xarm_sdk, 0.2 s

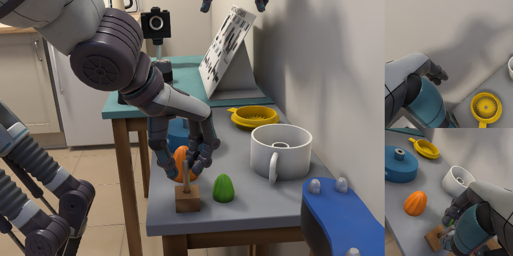R 571 -353 85, 0 0 -100, 75 66 0, 21, tips 22 37 153, 34 78 154, 9 79 155. L 637 88 312, 0 0 -100, -100 0 0, 119, tips 22 14 152, 30 -130 154, 6 -130 154. Camera 678 -904 399, -14 91 -40, 99 14 -4
right.set_servo_cartesian([570.9, -353.1, 84.6, 179.8, 0.2, 131.7])
right.set_gripper_position(149)
right.move_thumb(21.7, 37.4, 152.7)
right.move_index(33.8, 78.4, 154.3)
right.move_middle(8.7, 78.9, 154.6)
left.set_servo_cartesian([637.4, 87.5, 311.6, 180.0, 0.0, -90.0])
left.set_gripper_position(850)
left.move_thumb(21.6, 13.5, 151.9)
left.move_index(29.9, -129.7, 153.6)
left.move_middle(5.8, -130.2, 154.5)

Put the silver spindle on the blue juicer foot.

right.set_servo_cartesian([571.5, -353.2, 84.1, 179.8, 0.1, 131.6])
right.set_gripper_position(94)
right.move_thumb(21.7, 41.3, 152.8)
right.move_index(33.8, 74.4, 154.3)
right.move_middle(8.7, 73.9, 154.6)
left.set_servo_cartesian([637.5, 87.5, 311.3, 179.9, 0.0, -90.0])
